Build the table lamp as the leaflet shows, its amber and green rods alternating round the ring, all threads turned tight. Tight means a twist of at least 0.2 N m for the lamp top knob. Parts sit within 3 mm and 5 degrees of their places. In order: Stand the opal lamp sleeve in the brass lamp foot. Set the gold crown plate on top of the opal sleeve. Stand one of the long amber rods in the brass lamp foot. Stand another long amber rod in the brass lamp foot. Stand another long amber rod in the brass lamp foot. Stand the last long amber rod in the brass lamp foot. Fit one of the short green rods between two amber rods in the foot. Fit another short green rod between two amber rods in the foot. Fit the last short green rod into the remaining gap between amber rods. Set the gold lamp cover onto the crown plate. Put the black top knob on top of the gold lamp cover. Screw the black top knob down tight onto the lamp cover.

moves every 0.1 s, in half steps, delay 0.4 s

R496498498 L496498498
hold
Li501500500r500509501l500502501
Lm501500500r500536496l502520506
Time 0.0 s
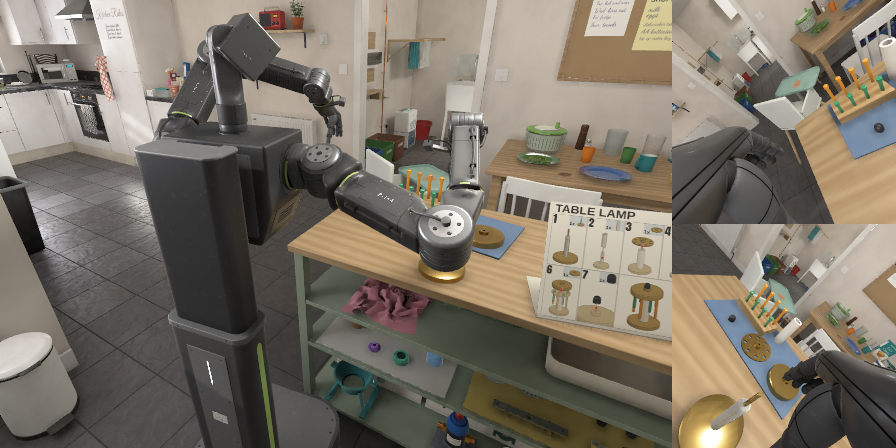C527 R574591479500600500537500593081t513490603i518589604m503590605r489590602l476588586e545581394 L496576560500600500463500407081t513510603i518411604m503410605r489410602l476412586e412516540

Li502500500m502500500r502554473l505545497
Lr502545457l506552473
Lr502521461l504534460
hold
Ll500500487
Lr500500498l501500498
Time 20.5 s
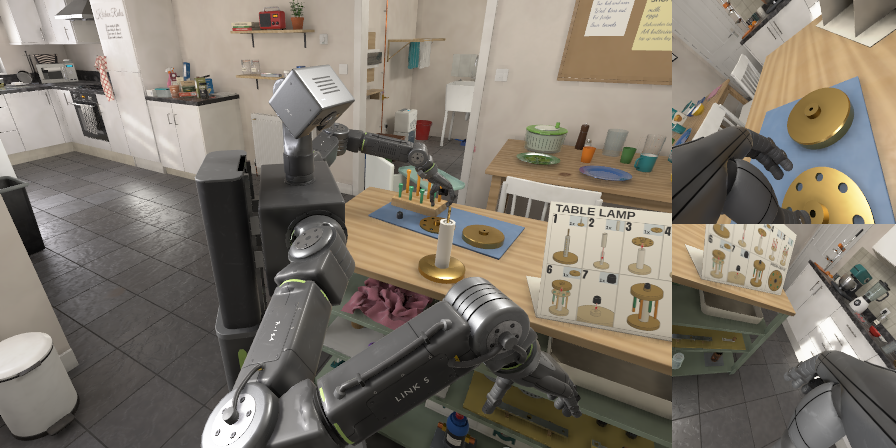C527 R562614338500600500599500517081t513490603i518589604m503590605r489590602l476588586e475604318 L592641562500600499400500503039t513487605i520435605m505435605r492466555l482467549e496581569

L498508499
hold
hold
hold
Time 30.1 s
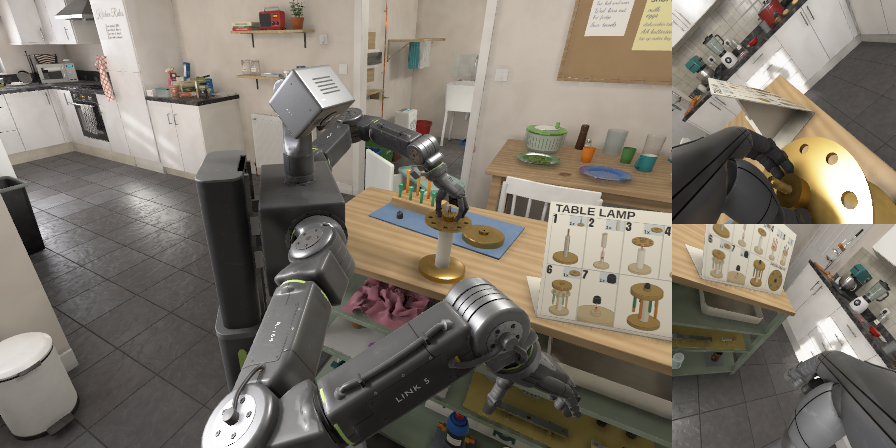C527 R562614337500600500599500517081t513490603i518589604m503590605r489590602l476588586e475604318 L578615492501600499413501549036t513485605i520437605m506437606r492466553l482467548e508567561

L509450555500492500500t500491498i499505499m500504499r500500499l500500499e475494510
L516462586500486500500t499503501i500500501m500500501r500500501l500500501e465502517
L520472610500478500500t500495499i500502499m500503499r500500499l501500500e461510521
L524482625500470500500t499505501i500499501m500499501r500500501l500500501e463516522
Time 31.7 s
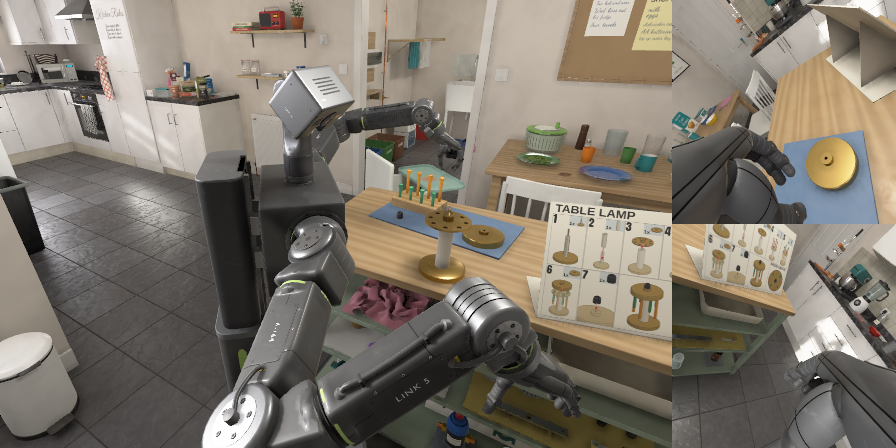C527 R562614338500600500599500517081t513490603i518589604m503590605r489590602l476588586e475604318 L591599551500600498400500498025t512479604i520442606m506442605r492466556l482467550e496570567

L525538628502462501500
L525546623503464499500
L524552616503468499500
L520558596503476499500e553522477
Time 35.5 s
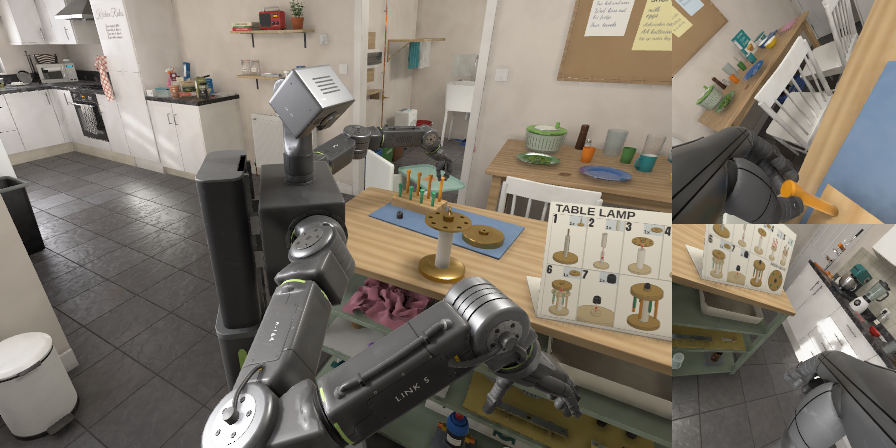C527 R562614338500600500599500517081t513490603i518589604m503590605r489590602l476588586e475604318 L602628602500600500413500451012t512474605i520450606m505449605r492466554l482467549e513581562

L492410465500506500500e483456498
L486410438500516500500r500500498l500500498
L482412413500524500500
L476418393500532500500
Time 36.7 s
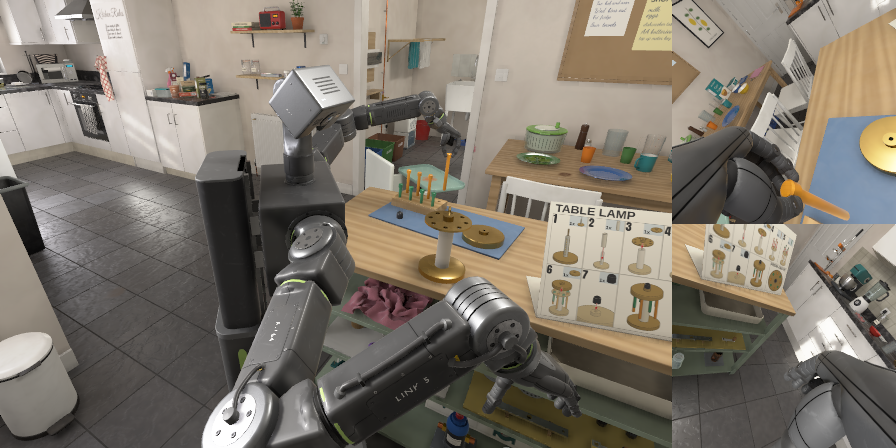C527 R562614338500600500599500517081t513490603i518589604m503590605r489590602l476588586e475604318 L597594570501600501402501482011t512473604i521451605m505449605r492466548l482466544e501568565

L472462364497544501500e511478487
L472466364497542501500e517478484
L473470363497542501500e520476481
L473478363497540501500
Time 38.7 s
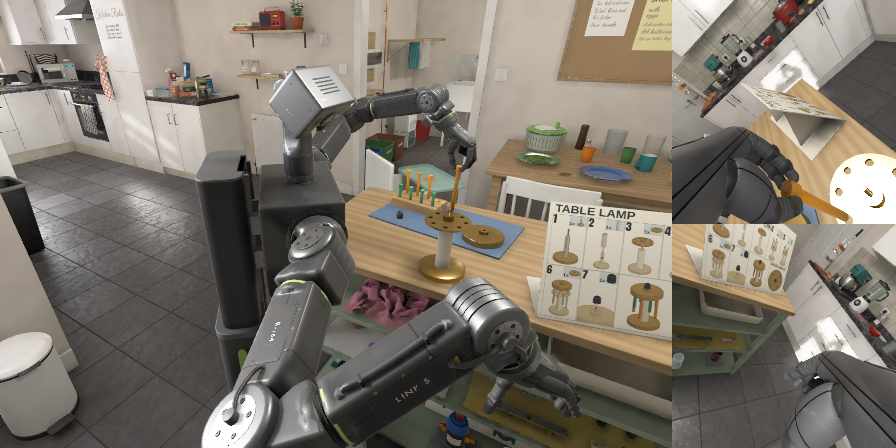C527 R562614337500600500599500517081t513490603i518589604m503590605r489590602l476588586e475604318 L584584503500600500411500545011t512473604i520451606m506449605r491464547l482465543e507559559

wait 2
L493502501501500498500e493496501
L489504499500500496500
L488510501500500496500
L490516502
L495520502
L496518503
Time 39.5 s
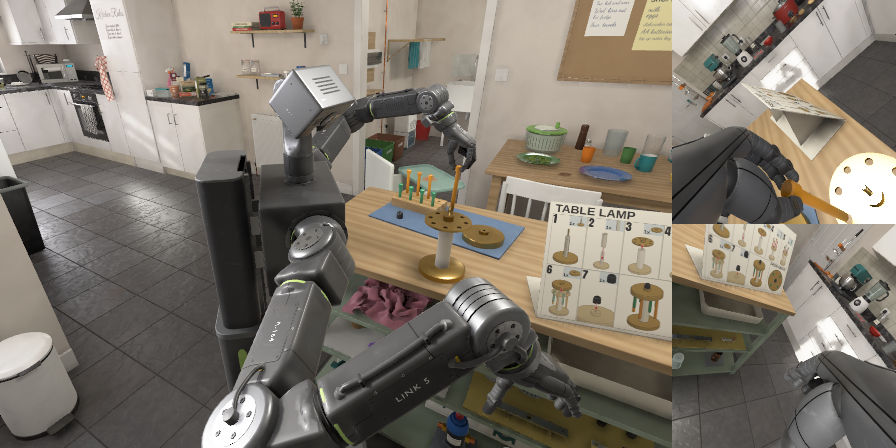C527 R562614337500600500599500517081t513490603i518589604m503590605r489590602l476588586e475604318 L584584503501600500411500545011t512473604i520451606m506449605r491464547l482465543e505559559

L497512501t503490498
L497506501
hold
hold
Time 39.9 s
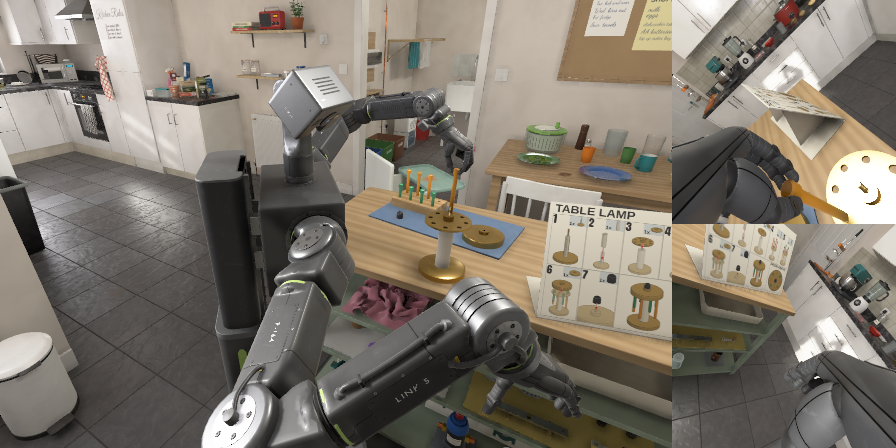C527 R562614338500600500599500517081t513490603i518589604m503590605r489590602l476588586e475604318 L583587503502600500411502545011t512473604i520451606m506449605r491464547l482465543e504560560

hold
L497508501
L497520501
L497542501
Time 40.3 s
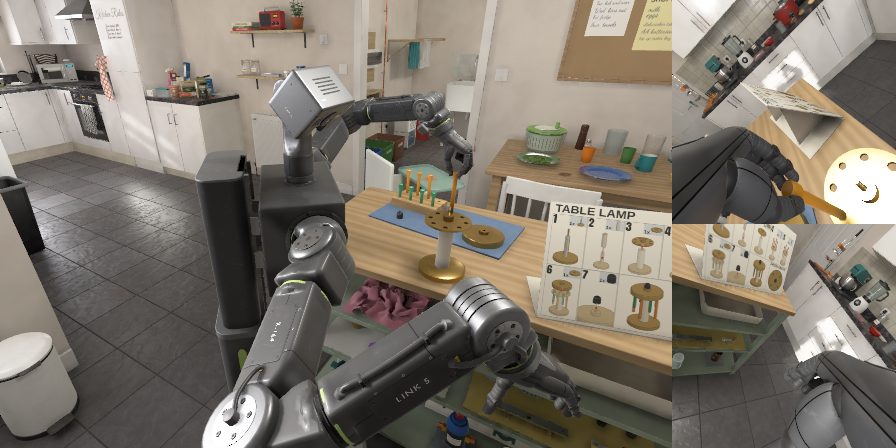C527 R562614337500600500599500517081t513490603i518589604m503590605r489590602l476588586e475604318 L583588503502600500411502545011t513474605i521450606m506449605r491464547l482465543e504560560

L499564502
L497586501e498526513
L497600501t500490497m499504498e498530513
L497600501e501530512
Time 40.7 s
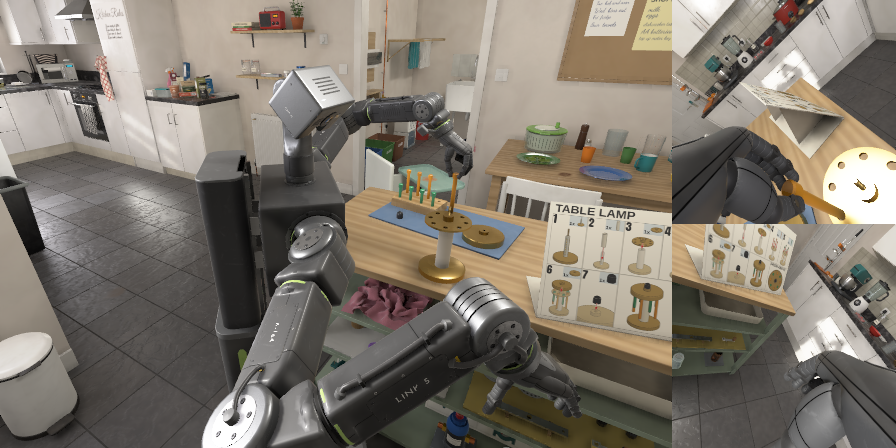C527 R562614337500600500599500517081t513490603i518589604m503590605r489590602l476588586e475604318 L583591503502600500411502545011t513474605i521450606m506449605r491464547l482465543e504562561

L496590500t500492498i499505499m500503499e502530510
L496568500t501497500i500502500m500501500
L497546501t501501500i500499500m501500500
L497524501t501501500i500499500m500499500
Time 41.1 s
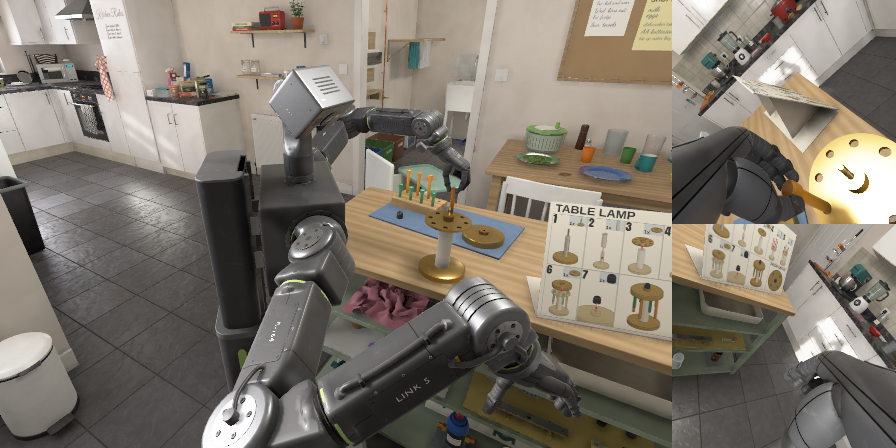C527 R562614338500600500599500517081t513490603i518589604m503590605r489590602l476588586e475604318 L583603503502600500411502545011t513474605i521450606m506449605r491464547l482465543e504565562

L497510501t500502500i500498500m500498500
Lt500502500i500497500m500497500
Lt500505500i500494500m500495500r500501501l500500501
Lt500505499i499495499l500501503
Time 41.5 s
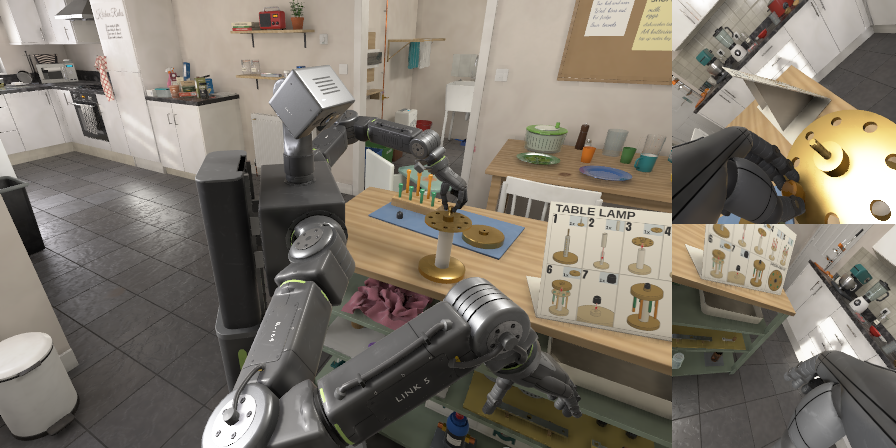C527 R562614338500600500599500517081t513490603i518589604m503590605r489590602l476588586e475604318 L583616503502600500411502545013t513475605i521450606m506449605r491464547l482465543e505570563

Lr500500504
Lr500501503l501502504
Lt499500500r500501506l500500503
L497494501t500499500
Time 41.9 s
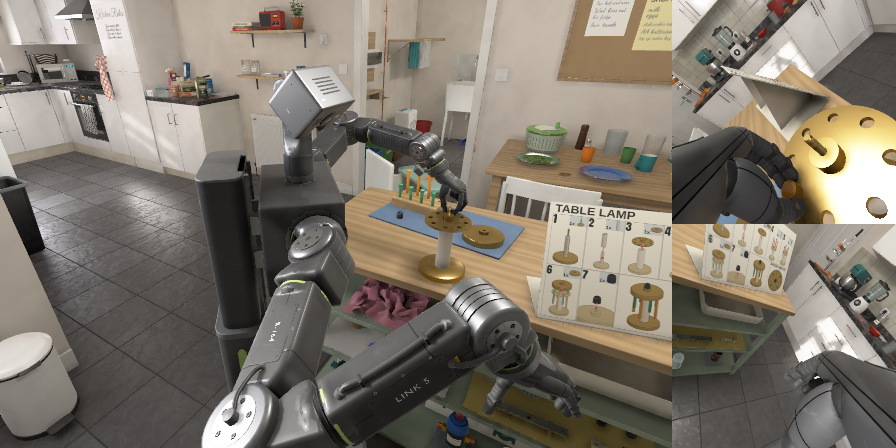C527 R562614337500600500599500517081t513490603i518589604m503590605r489590602l476588586e475604318 L583617503502600500411502545020t513477605i521445606m506445605r491465547l482465543e505570564

L497484501t500498500r500500504l500500501
L499468502l501500501
L498452504
L499444520501498498500t500501500i500499500m500499500r500500501
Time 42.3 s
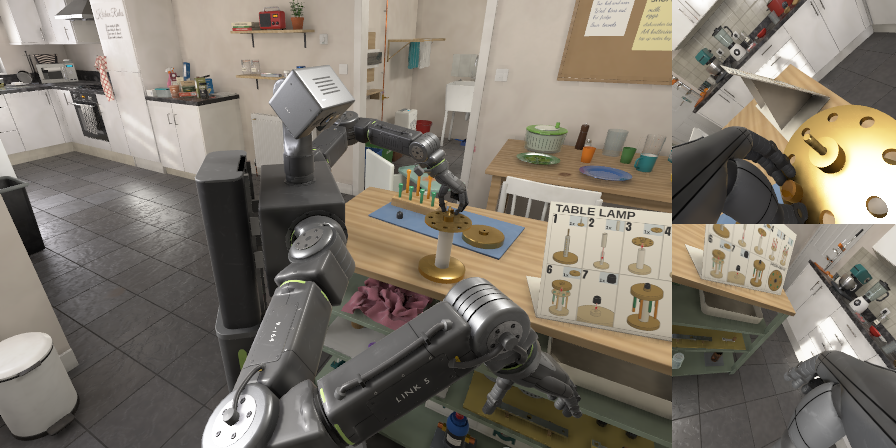C527 R562614338500600500599500517081t513490603i518589604m503590605r489590602l476588586e475604318 L583617503502600500411502545025t513480604i520443605m506443605r491466552l482467548e505570564

L501444545501496498500l500500501
L505452578500490500500
L506462607499480502500l500501501e461504517
L508470626499472502500e458508518
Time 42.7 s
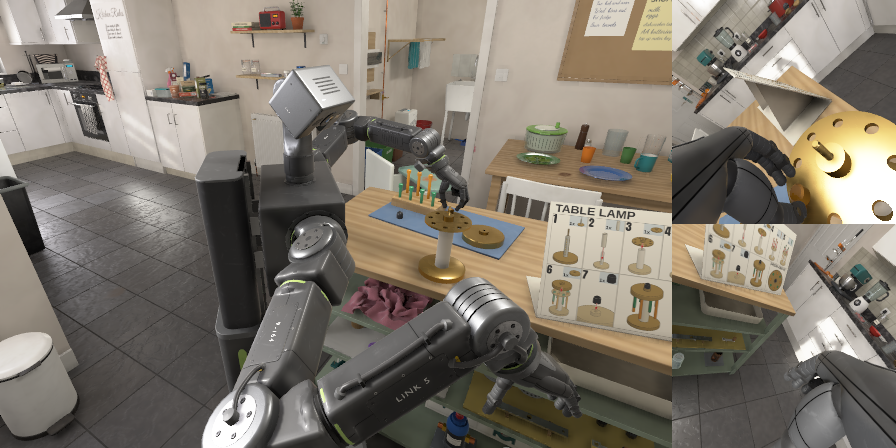C527 R562614338500600500599500517081t513490603i518589604m503590605r489590602l476588586e475604318 L583613503502600500411502545023t513479604i520443605m506443605r491466555l482466549e505569563

L510480636500468500500e461512517
L510486640502464501500e464516516
L510494640502464501500e470512512
L509498642502462501500
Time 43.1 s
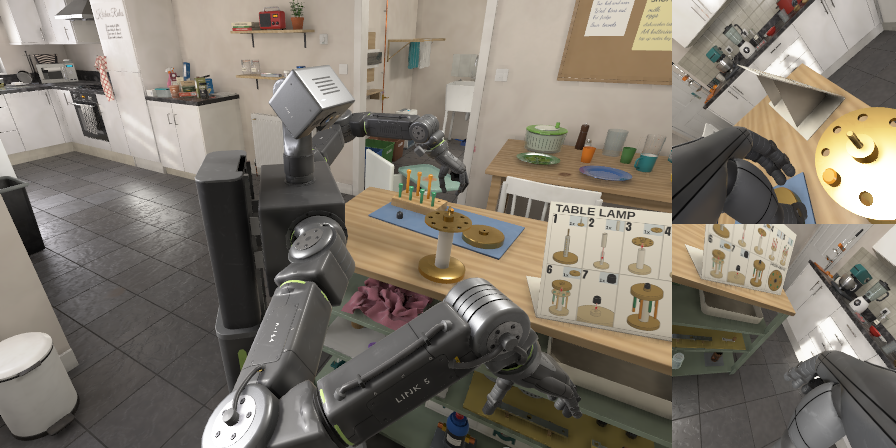C527 R562614337500600500599500517081t513490603i518589604m503590605r489590602l476588586e475604318 L584604517502600500408502538025t513480604i520442605m506442605r491466556l482467550e498569566

L511502643502462501500
L511506643502462501500
L509508642502464501500
L510512640502464501500
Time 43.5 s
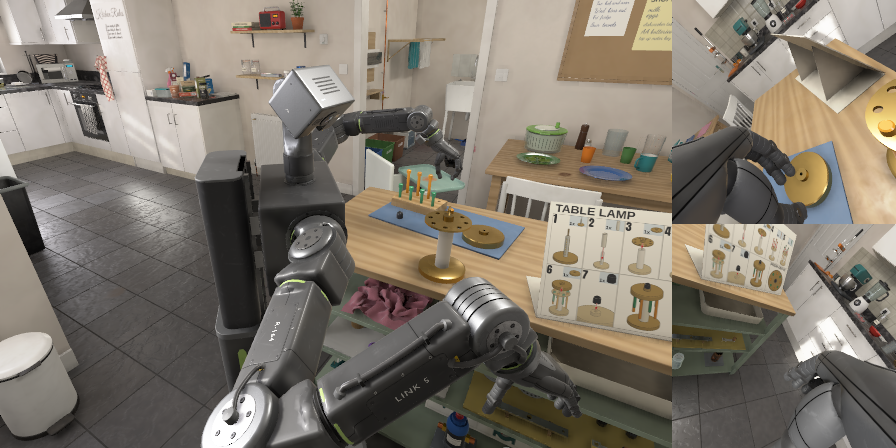C527 R562614338500600500599500517081t513490603i518589604m503590605r489590602l476588586e475604318 L586602540502600500402502519025t513480604i520442605m506442605r491466556l482467550e493572569

L510516640502462501500
L510522640502462501500e521500494
L511526639502462501500e527498491
L510534636503464499500e534502490
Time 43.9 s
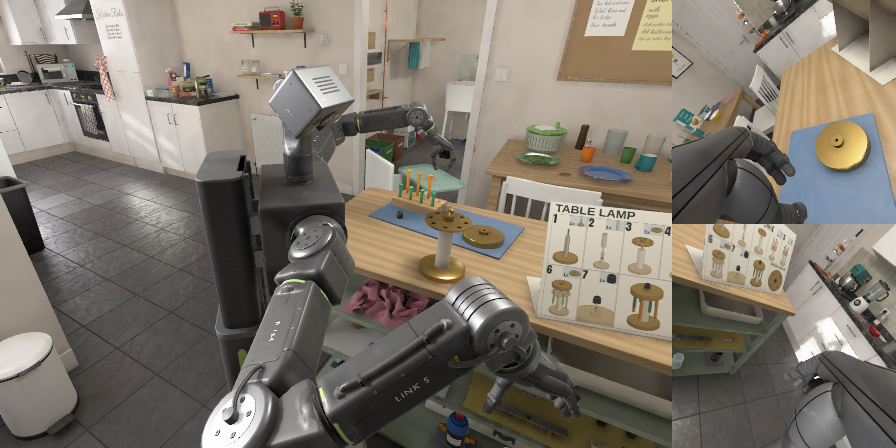C527 R562614338500600500599500517081t513490603i518589604m503590605r489590602l476588586e475604318 L588603564501600500400501498025t513480604i520442605m506442605r491466556l482467550e492574569

L509542633503466499500e546508487
L509550620503472499500
L507556597503478499500
L505556567
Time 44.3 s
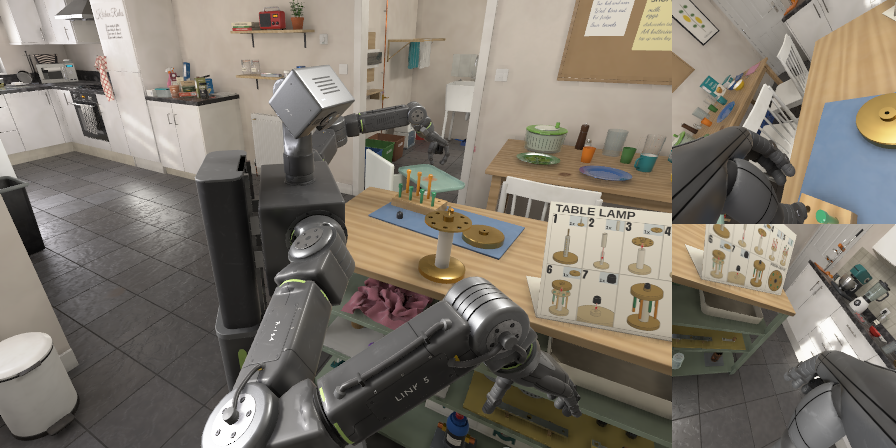C527 R562614338500600500599500517081t513490603i518589604m503590605r489590602l476588586e475604318 L590606584500600499402500479025t513480604i520442605m506442605r491466556l482467550e495574569

L501546538
L501532516
L499518506
L497506501500498500500
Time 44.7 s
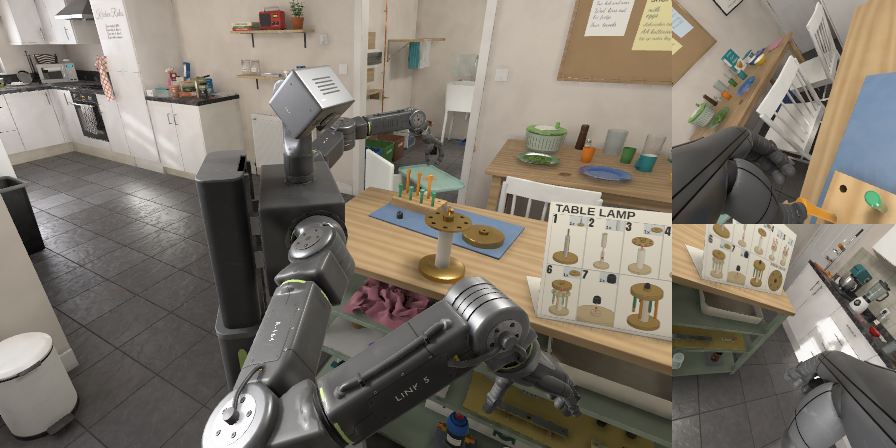C527 R562614338500600500599500517081t513490603i518589604m503590605r489590602l476588586e475604318 L592615606500600499408499462025t513480604i520442605m506442605r491466556l482467550e504577566

L498502499
hold
hold
hold
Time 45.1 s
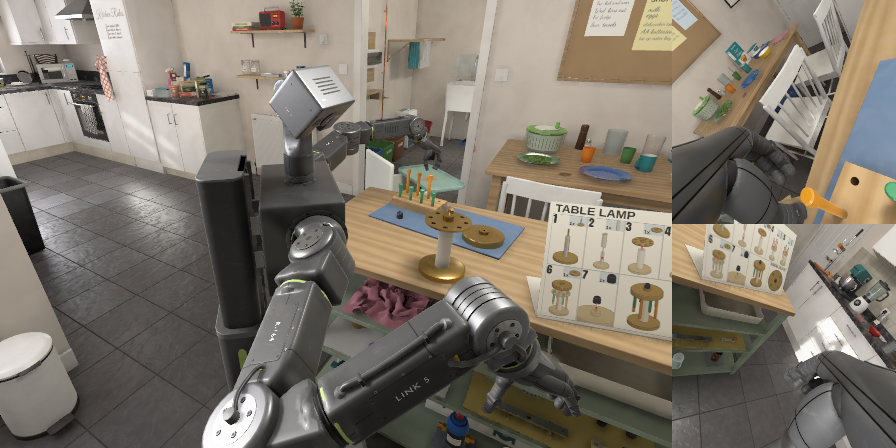C527 R562614338500600500599500517081t513490603i518589604m503590605r489590602l476588586e475604318 L592621610500600500408500461025t513480604i520442605m506442605r491466556l482467550e505579566

L498498499
L499496497
hold
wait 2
L498506499
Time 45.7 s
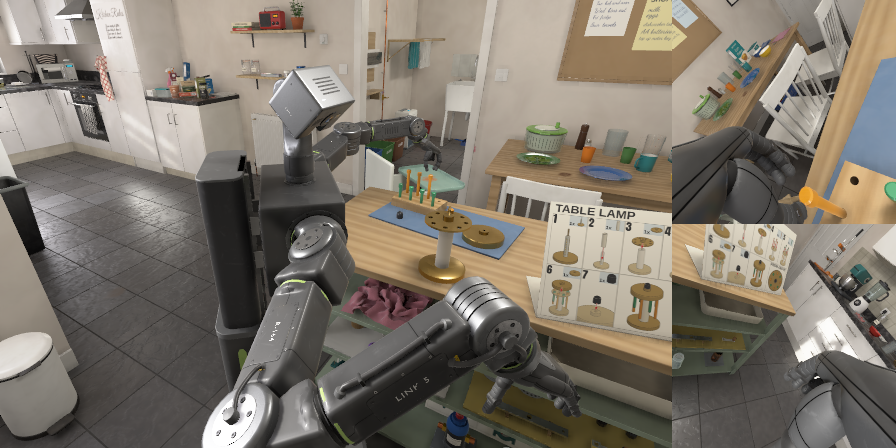C527 R562614338500600500599500517081t513490603i518589604m503590605r489590602l476588586e475604318 L592621610500600500408500460025t513480604i520442605m506442605r491466556l482467550e506579565

L498514499
L498528499
L500536500t500498500i500502500m499503500
L500534500t500496500i500504500m499505500
L498528499t500496500i500504500m500505500
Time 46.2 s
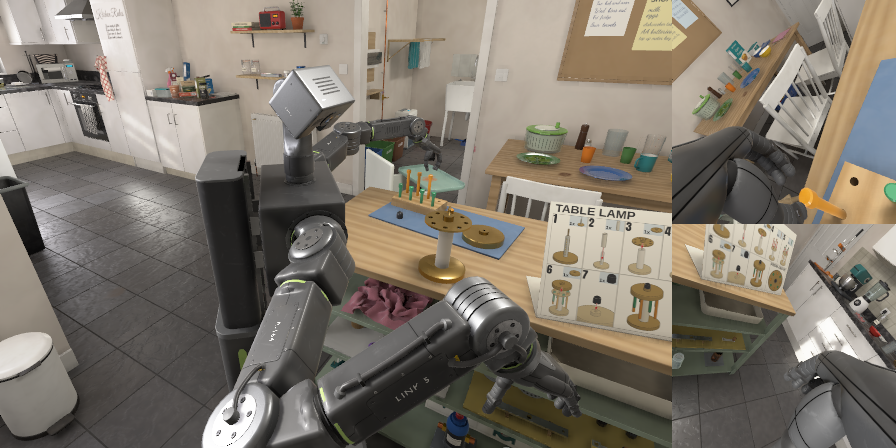C527 R562614338500600500599500517081t513490603i518589604m503590605r489590602l476588586e475604318 L592621609500600500408500460025t513480604i520442605m506442605r491466556l482467550e506580566

Lt500496500i500505500m500505500
Lt500496500i500505500m500505500
L498500499i500505500m500505500
Lt500501500i500505500
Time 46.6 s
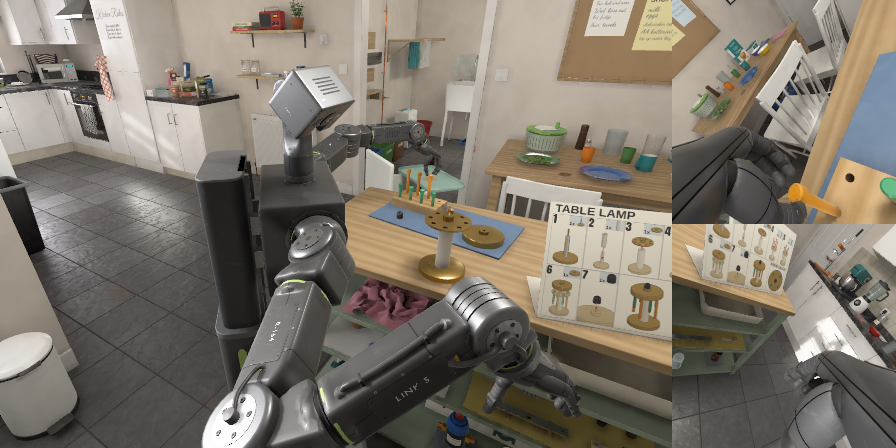C527 R562614338500600500599500517081t513490603i518589604m503590605r489590602l476588586e475604318 L593627610500600500408500460020t513477604i520445605m505445605r491466556l482467550e506582566

Lt500496499i500501499m500502499r500500499
Lt501490498i499502499m500503498r500500497l501500498
L498490499t501488497
L498476499i499504499m500504498
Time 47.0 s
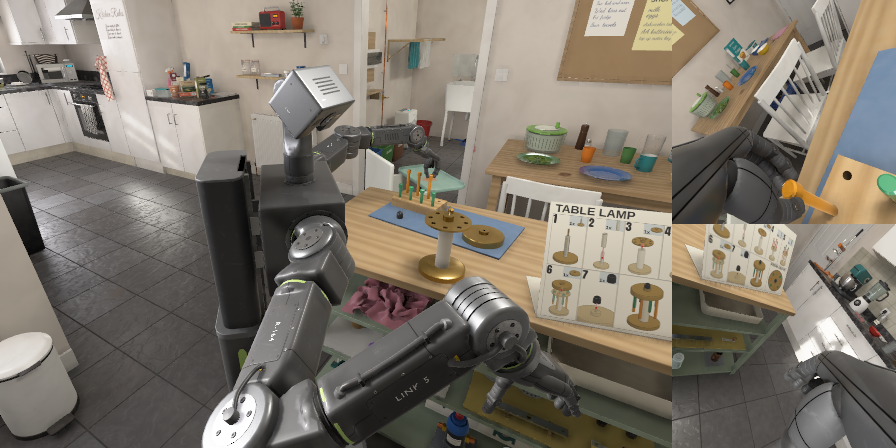C527 R562614338500600500599500517081t513490603i518589604m503590605r489590602l476588586e475604318 L592628609500600500408500460013t513475605i520449606m505450606r491466556l482467550e505582566

L498452499m500505498r500500498l501500498
L497430496t500492498m500506498r500500498
L494408484500504500500r500500498l500500498e494462495
L490396466500510500500e483454498
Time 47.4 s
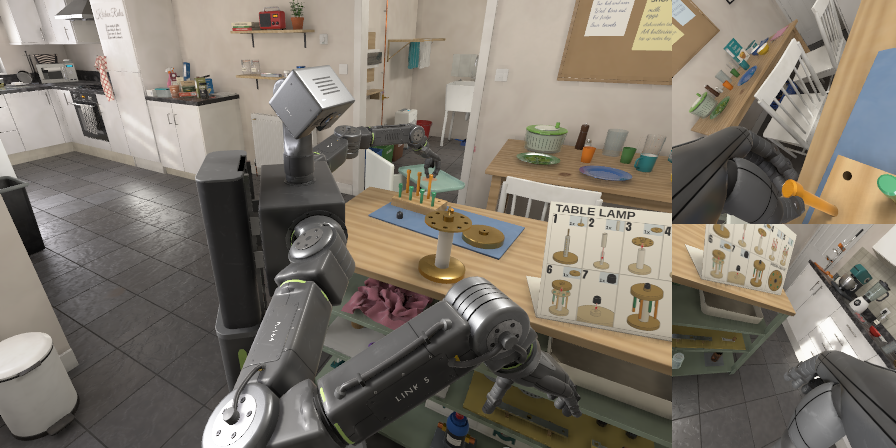C527 R562614338500600500599500517081t513490603i518589604m503590605r489590602l476588586e475604318 L593627609500600500408500460012t513474604i520449605m505450606r491466553l482467548e506582566

L483394438500520500500r500500498l500500498
L477400414500530500500
L474412394500538500500
L471422381500544500500t500491497r500499498l500499499
